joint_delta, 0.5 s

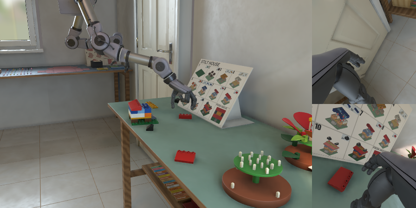R joints 15 23 60 21 -40 3, 530 -502 72, 0 0 -100, 97 -24 0, 76, tips 15 1 124, 25 92 125, 5 92 125, -11 40 66, -27 38 59. L joints -29 11 126 -4 -89 -1, 218 358 152, -47 26 -85, -88 -3 48, 96, tips 15 12 123, 26 -105 124, 5 -106 125, -16 -106 122, -39 -101 104. Torso joints 576. Base. Camera 254 -1756 428, 11 96 -26, 99 -12 0

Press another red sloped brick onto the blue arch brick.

R537473444474506495501t500500500i500500500m500500499r500500500l500500499 L501501500501499500500l500499499 B500500500
